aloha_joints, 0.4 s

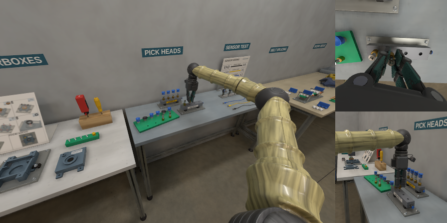R joints 105 64 78 74 -84 -93 -150, 801 -634 963, 0 0 -100, -35 -94 0, 14. Torso joints 557. Camera 128 -46 1425, 72 -41 -55, -50 -87 0
[1.836, 1.121, 1.357, 1.290, -1.467, -1.623, -2.626, 0.13, 0.557]

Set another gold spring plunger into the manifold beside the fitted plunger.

[1.823, 1.124, 1.345, 1.295, -1.465, -1.598, -2.638, 0.00, 0.557]
